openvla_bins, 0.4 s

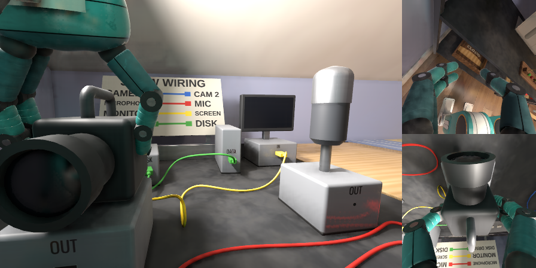R -108 9 184, -7 89 46, -99 1 -16, 78, tips 0 -47 145, 12 49 147, -12 49 147. L -272 393 10, -7 62 78, 73 -50 46, 40, tips 0 29 145, 12 -28 146, -12 -28 146. Base. Camera 938, 0 -99 -12

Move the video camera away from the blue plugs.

128 131 129 128 128 128 151 128 99 134 128 152 132 128 152 132 128 128 128 128 128 128 80 128 128 128 128 128 128 128 128 128 128 128 128
